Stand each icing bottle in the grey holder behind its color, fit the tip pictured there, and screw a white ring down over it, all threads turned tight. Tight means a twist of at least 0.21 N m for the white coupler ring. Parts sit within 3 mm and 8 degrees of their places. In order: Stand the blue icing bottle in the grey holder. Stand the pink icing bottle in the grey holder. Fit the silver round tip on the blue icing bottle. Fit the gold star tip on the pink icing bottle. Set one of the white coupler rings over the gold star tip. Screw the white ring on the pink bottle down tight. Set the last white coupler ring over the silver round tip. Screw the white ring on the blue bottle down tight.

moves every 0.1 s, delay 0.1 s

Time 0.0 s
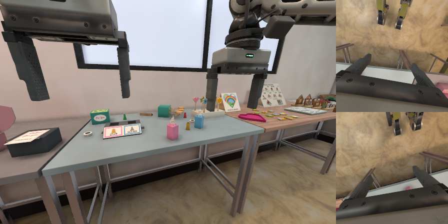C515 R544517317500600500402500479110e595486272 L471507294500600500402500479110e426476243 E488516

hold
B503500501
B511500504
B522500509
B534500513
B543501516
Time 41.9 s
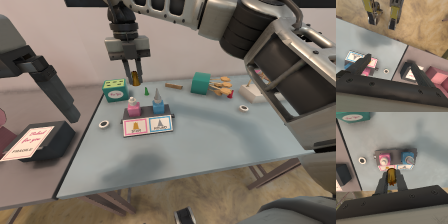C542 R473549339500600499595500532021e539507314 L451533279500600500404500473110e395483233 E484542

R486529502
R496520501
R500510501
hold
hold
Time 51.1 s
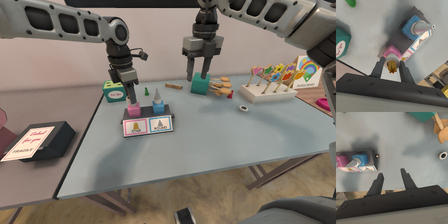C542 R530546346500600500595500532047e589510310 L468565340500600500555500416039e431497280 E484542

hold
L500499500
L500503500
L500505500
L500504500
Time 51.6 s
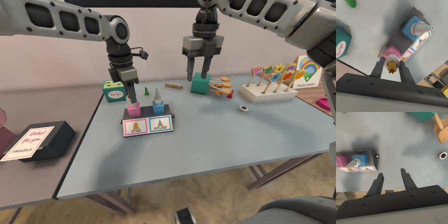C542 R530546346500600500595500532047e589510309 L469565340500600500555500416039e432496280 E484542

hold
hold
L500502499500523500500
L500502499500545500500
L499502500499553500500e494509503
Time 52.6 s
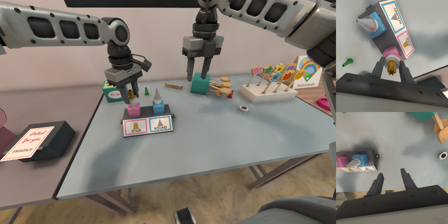C542 R530546346500600500595500532047e589510309 L469565340500600500430500428039e427503281 E484542

L500501500500553500500e496507502
L500501500500553500500
L500501501500553500500e499506502
L500501501500553500500
L500501500500553501500
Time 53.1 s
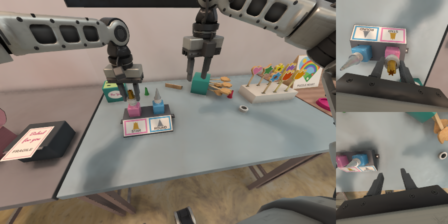C542 R530546346500600500595500532047e589510309 L469565340500600500402501521039e425507282 E484542

L500501500500553500500e499505502
L500501501500553500500
L500501500500554500500
L501501500500554500500e498506501
L501501500500553500500
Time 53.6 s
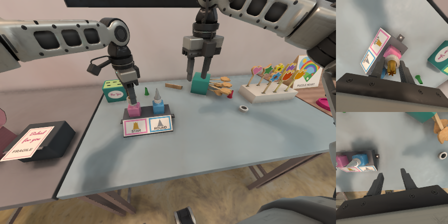C542 R530546346500600500595500532047e589510309 L469565340500600500467500594039e424510283 E484542

L501501500500553500500
L500501500500553500500e498504500
L500501500500553500500
L500501500500553500500
L501501500500554499500e498505500
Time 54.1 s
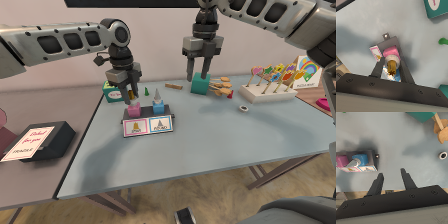C542 R530546346500600500595500532047e589510309 L469566340499600500563501578039e424514284 E484542

L501501500500554499500
L501501499500553500500e499503500
L500501500500553500500
L500501500500553500500
L500501500500549500500e499503500
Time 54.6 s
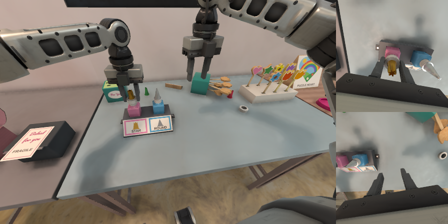C542 R530546346500600500595500532047e589510309 L469566340500600500599500488039e423516284 E484542

L500501500500531500500
hold
hold
L500501500500500499500
hold
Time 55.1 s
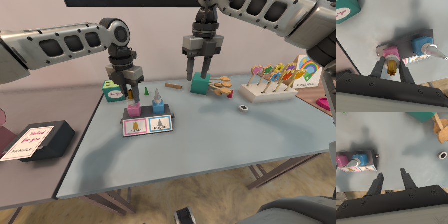C542 R530546346500600500595500532047e589510309 L469566340500600500592500461039e423516284 E484542

L500501499500500500500
L500501499500500500516
hold
L500501500
hold
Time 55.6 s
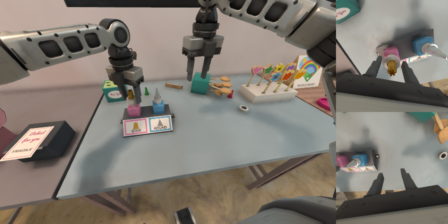C542 R530546346500600500595500532047e589510309 L469566340500600500592500461055e423516284 E484542

L500499500500490500500
L500499500500469500500
L500499500500453500500e501494499
L500499500500448500500
L500500500500447500500
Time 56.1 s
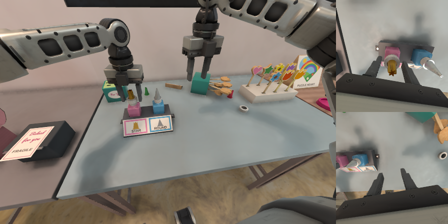C542 R530546346500600500595500532047e589510309 L469565340500600500598500521055e423514284 E484542

L500501500500447500500e500497499
L500500500500447500500
L500499500500447500500e502495500
L500500500500447500500
L500500500500447500500e502493499
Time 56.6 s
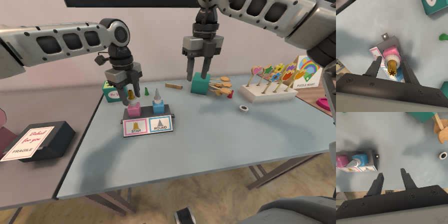C542 R530546346500600500595500532047e589510309 L469566340500600500534500594055e424513284 E484542

L500500500500447500500
L500500500500447500500
L500500500500447500500e502494499
L500500500500447500500
L500500500500448500500
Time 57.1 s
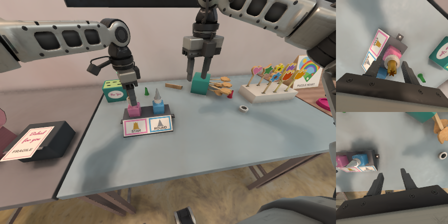C542 R530546346500600500595500532047e589510309 L469566340500600500438500578055e425509283 E484542

L500500500500448500500e502493498
L500500500500447500500
L500500500500447500500
L500500500500447500500e502492497
L500500500500447500500
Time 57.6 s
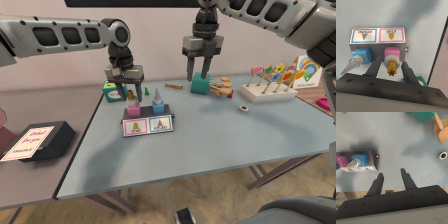C542 R530546346500600500595500532047e589510309 L469566340500600500401500489055e426506282 E484542

L500500500500448500500
L500500500500448500500e503493498
L500500500500447500500
L500500500501447500500e503491497
L500500500501447500500
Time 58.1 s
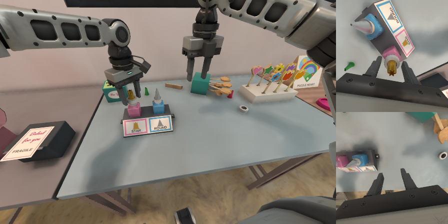C542 R530546346500600500595500532047e589510309 L469566340500600500456500410055e428502281 E484542

L500500500500447500500e506491498
L500500500500447500500
L500499500500447500500
L500500500500457500480e505493498
L500500500500476500500
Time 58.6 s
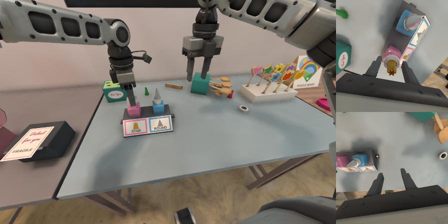C542 R530546346500600500595500532047e589510309 L469566340500600500548500412050e431498280 E484542

L500500500500501500500
L500500500500529500500
L500500500500548500500e495507501
L500500500500553500494
L500500500500553500500
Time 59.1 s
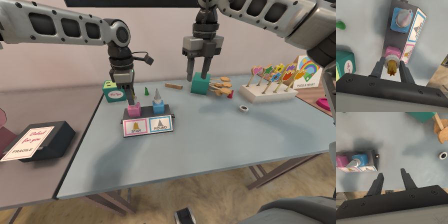C542 R530546346500600500595500532047e589510309 L469566340499600500496500400039e429500281 E484542

L500500500500553499500e495507502
L500500500500553500500
L501500500500553500500
L500500500500553500500e497507503
L500500500500553500500
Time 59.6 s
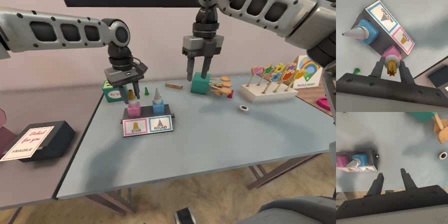C542 R530546346500600500595500532047e589510309 L469566340500600500413500451039e426504282 E484542

L500500500500554500500
L500500500500554500500e498506502
L500500500500553500500
L500500500500553500500
L500500500500553500500e499504501
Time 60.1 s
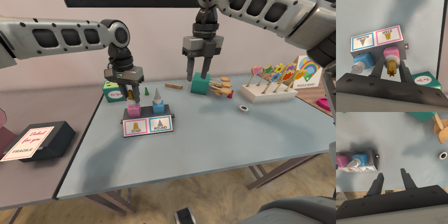C542 R530546346500600500595500532047e589510309 L469566340500600500413500548039e425509283 E484542

L500500500500553500500
L500500500500553500500
L500500500500553500500e499505501
L500500500500553500500
L500500500500553500500
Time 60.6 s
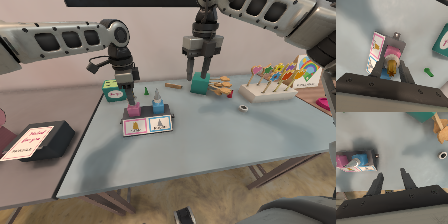C542 R530546346500600500595500532047e589510309 L469566340500600500495500600039e424512283 E484542

L500500500500553500500e499504501
L500500500500554500500
L500500500501554500500
L500500500501553500500e498504500
L500500500500553500500
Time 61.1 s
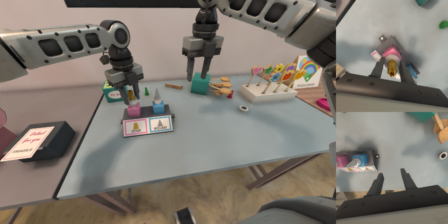C542 R530546346500600500595500532047e589510309 L469566340500600500582500557039e423515284 E484542

L500500500500553500500e500503501
L500500500500553500500
L500500500500553500500e500501500
L500500500500543500500
L500500500500522500500
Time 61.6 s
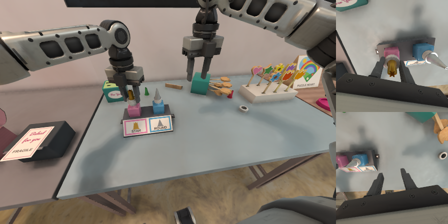C542 R530546346500600500595500532047e589510309 L469566340500600500594500466039e423516284 E484542

hold
hold
L500500500500500500515
hold
hold
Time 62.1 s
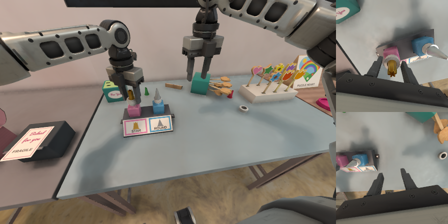C542 R530546346500600500595500532047e589510309 L469566340500600500592500461054e423516284 E484542

hold
L500500500500498500500
L500500500500480500500
L500500500500459500500
L500500500500449500500e500496499
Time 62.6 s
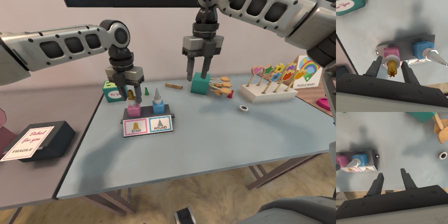C542 R530546346500600500595500532047e589510309 L469566340500600500600500491054e423516284 E484542

L500500500500447500500
L500500500500447500500e501494499
L501500500500447500500
L500500500500447500500
L500500500500448500500e501495499
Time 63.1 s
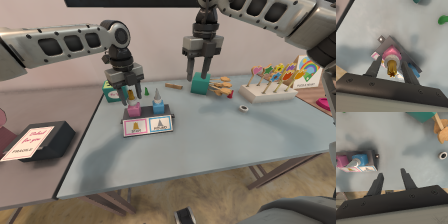C542 R530546346500600500595500532047e589510309 L469566340500600500560500580054e423514284 E484542

L500500500500448500500
L500499500500447500500
L500500500500447500500e502494499
L500500500500447500500
L500500500500447500500
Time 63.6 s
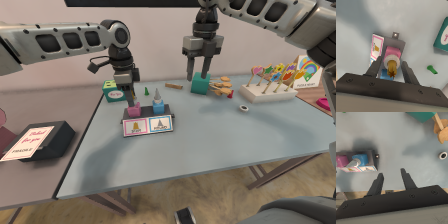C542 R530546346500600500595500532047e589510309 L469566340500600500465500594054e424511283 E484542

L500500500500447500500e502494499
L500500500500447500500
L500500500500447500500e502494499
L500500500500448499500
L500500500500448500500e502493498
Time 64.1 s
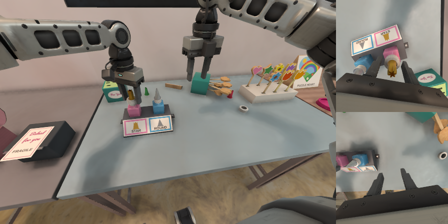C542 R530546346500600500595500532047e589510309 L469567340500600500404500529054e425508283 E484542

L500500500500447500500
L500499500500447500500e503492498
L500500500500447500500
L500500500500447500500e504492498
L500500500500447500500
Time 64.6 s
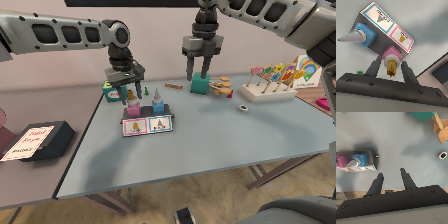C542 R530546346500600500595500532047e589510309 L469567340500600500431500427054e427504282 E484542

L500500500500447500500
L500500500500448500500e504491497
L500500500500448500500
L500500500500447500500
L500500500500449500480e506491497
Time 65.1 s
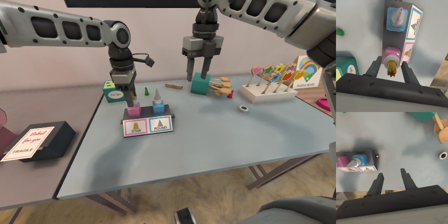C542 R530546346500600500595500532047e589510309 L469567340500600500525500403054e429500281 E484542

L500500500500466500500
hold
L500500500500516500500
L500501500500540500500
L500501500500551500493e494507501
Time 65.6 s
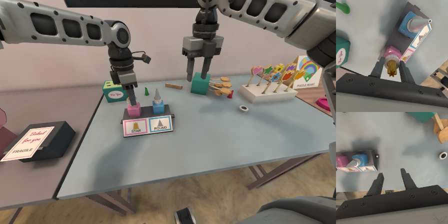C542 R530546346500600500595500532047e589510309 L469567340500600500526500403040e429500281 E484542

L500501500500553500504
L500501500500553500500
L500501500500553500500e495508501
L500501500500554500500
L500501500500554500500e496507501
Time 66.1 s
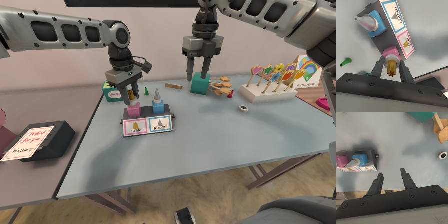C542 R530546346500600500595500532047e589510309 L469566340500600500431500427040e427504282 E484542

L500501500500553500500
L500501500500553500500
L500501500500553500500e497507502
L500501500500553500500
L500501500500553500500e499505502
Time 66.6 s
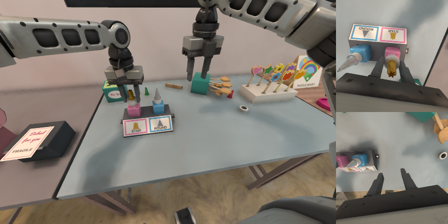C542 R530546346500600500595500532047e589510309 L469567340500600500402500520040e425508283 E484542

L500501500499553500500
L500501500500553500500
L500501500500553500500e498505501
L500501500500553500500
L500501500500554500500
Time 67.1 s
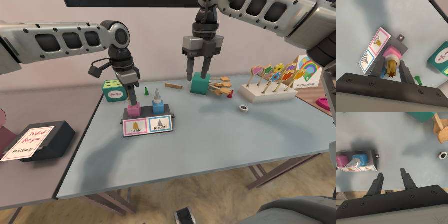C542 R530546346500600500595500532047e589510309 L469567340500600500465500594040e424511283 E484542

L500501500500554500500e500503501
L500501500500553500500
L500501500500553500500
L500501500500553500500
L500501500500553500500e500503501
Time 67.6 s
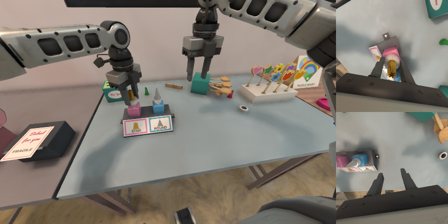C542 R530546346500600500595500532047e589510309 L469567340500600500561500579040e423514284 E484542

L500501500500553500500
L500501500500553500500
L500501500500554500500e500503501
L500501500500553500500
L500500500500551500500
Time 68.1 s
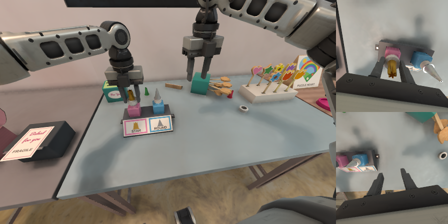C542 R530546346500600500595500532047e589510309 L469567340500600500599500489040e423516284 E484542

L500500500500533500500
L500500500500512500500
hold
hold
L500500500500500500515
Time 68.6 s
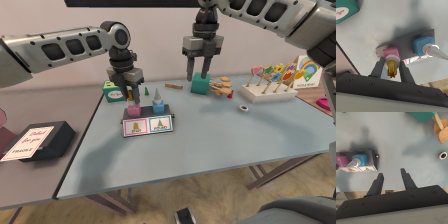C542 R530546346500600500595500532047e589510309 L469567340500600500592500461040e423517284 E484542

hold
hold
hold
L500500500500497500500
L500500500500479500500e500496499
L500500500500458500500
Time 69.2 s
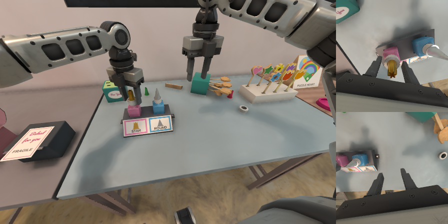C542 R530546346500600500595500532047e589510309 L469567340500600500594500466055e423517284 E484542

L500499500500449500500
L500500500500447500500e501494499
L500500500500446500500
L501499500500446500500
L500500500500446500500e501494499
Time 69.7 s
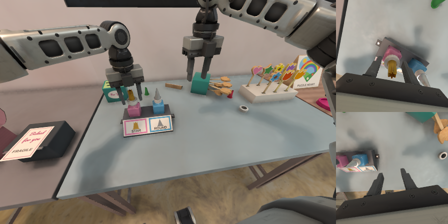C542 R530546346500600500595500532047e589510309 L469567340500600500580500559055e423515284 E484542

L500500500500446500500
L500500499500446500500
L500500500500446500500
L500500500500446500500e502494499
L500500500500446500500
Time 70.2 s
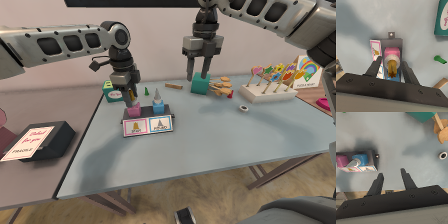C542 R530546346500600500595500532047e589510309 L469567340500600500490500600055e424512283 E484542

L500500500500447500500
L500500500500449500478e502494499
L500500500500465500500
hold
L500500500500516499500
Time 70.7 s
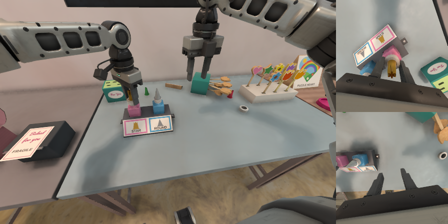C542 R530546346500600500595500532047e589510309 L469567340500600500421499561039e425510283 E484542

L500500500500541499492e499504502
L500500500500552500500
L500500500500554501500
L500500500500555500500e499504501
L500500500500555500500
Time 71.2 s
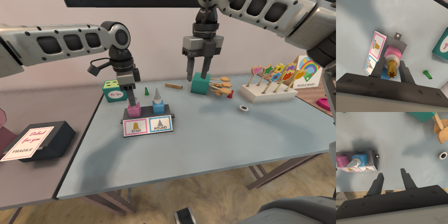C542 R530546346500600500595500532047e589510309 L469567340500600500490500599039e424513284 E484542

L500500500500554500500
L500500500500554500500e499503500
L500500500500554500500
L500500500500552500500
L500500500500534500500
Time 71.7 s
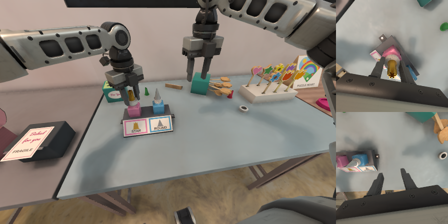C542 R530546346500600500595500532047e589510309 L469567340500600500580500560039e423516284 E484542

L500500500500513500500
hold
hold
L500500500500523500500e501498500
L500500500500542500500
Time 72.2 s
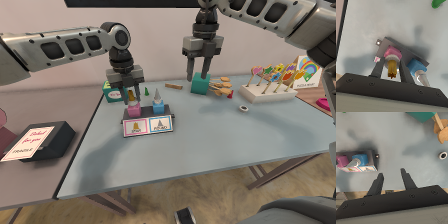C542 R530546346500600500595500532047e589510309 L469567340500600500592500538039e423516284 E484542

L500500500500531500500
L500500500500512500500
hold
hold
L500500500500524500500
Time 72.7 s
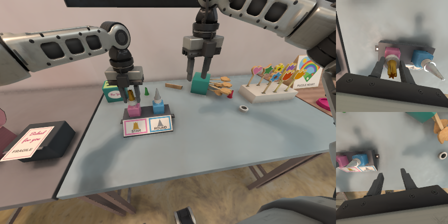C542 R530546346500600500595500532047e589510309 L469567340500600500600500503039e423516284 E484542

L500500500500543500500
L500500500500531500500e500500500
L500500500500512500490
L500500499500503500490
L500500499500502500490
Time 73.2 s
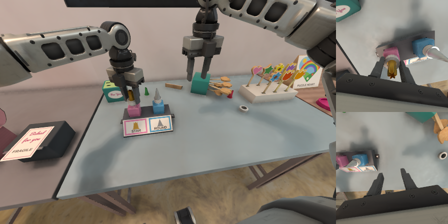C542 R530546346500600500595500532047e589510309 L469567340500600500593500464040e423517284 E484542

hold
hold
L500500499500501500519
hold
hold
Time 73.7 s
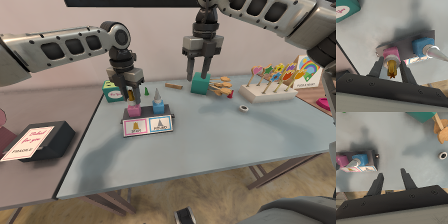C542 R530546346500600500595500532047e589510309 L469567340500600500593500463059e423517284 E484542

hold
hold
hold
R508503501500495500515 L500491500
R517507503500490500500 L500479500
R531513505500482500500 L500463500500499500500
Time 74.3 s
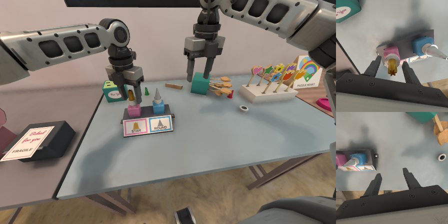C542 R534548347500600500592500539062e592512308 L469563340500600500593500462059e423515284 E484542

R542518506500474500500 L495454499500497500500
R547521507500470500500 L478460495500493500500e491479490
R548522507500469500500 L460472491500489500500e476484485
R548523507500469500500 L450482489500487500500e468492482
R549523508500469500500 L448489489500486500500e467497480
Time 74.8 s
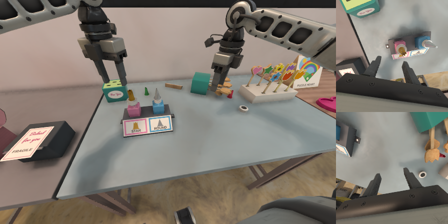C542 R559559350500600500558500581062e607520299 L454544337500600500597500477059e415506278 E484542

R549524508500469499500 L448495488500486500500e468500480
R548524508500469500500 L450500489499487500500e471503480
R548524507500468500500 L463506492499490500500e479504485
R547525507500468500500 L479511495500494501500
R545527507500469500500 L491508498500497501500
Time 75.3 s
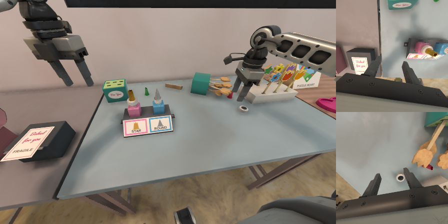C542 R586573355500600500502500600062e616527290 L431546332500600500600500498059e401508268 E484542

R541527507500472500500
R529522505501479499500
R516516502501486499500
R507508501500493500500
R502502501500498500500
